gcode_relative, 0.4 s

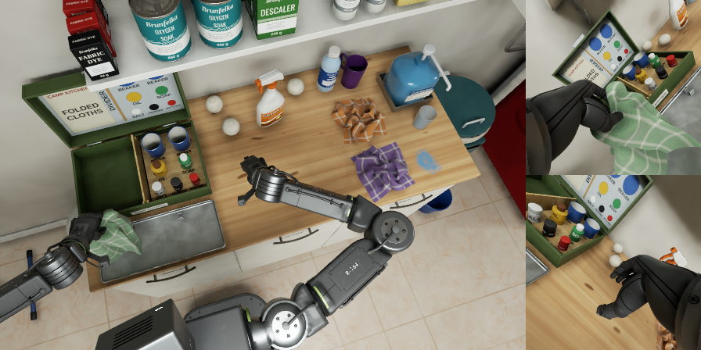R 474 -245 1082, 4 1 -100, 99 15 4, 53, tips 13 7 105, 18 72 106, 3 72 105, -11 73 102, -24 74 92. L 431 180 1119, 17 -4 -99, -96 22 -17, 0, tips 17 -36 102, 17 -55 104, 2 -43 108, -10 -40 103, -23 -41 92. Base. Camera 97 -165 2077, 35 -11 -93, -28 -96 1

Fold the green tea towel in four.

T1 G91 G1 X0.0 Y0.0 Z0.0 A0.0 B0.0 C0.0 S52.8
T2 G91 G1 X-0.3 Y-0.2 Z0.2 A0.0 B0.0 C0.5 S0.3
